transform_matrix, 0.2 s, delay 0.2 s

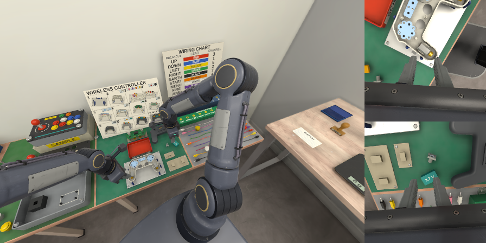R 423 -263 890, 0 0 -100, 97 -25 0, 28. L 385 19 898, 4 -24 -97, -99 -14 0, 30. Base. Camera 36 -48 1528, 53 -40 -75, -60 -80 0
right matrix: 0.253 0.968 -0.001 0.423 0.968 -0.253 0.002 -0.263 0.002 -0.001 -1.000 0.890; gripper: 0.028
left matrix: 0.140 -0.990 0.036 0.385 -0.960 -0.144 -0.240 0.019 0.243 -0.001 -0.970 0.898; gripper: 0.030
base: 0.000 0.000 0.000

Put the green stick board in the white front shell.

right matrix: 0.252 0.968 0.003 0.512 0.968 -0.252 0.003 -0.200 0.004 0.002 -1.000 0.885
left matrix: 0.277 -0.954 0.112 0.405 -0.875 -0.299 -0.382 0.114 0.398 0.007 -0.917 0.899
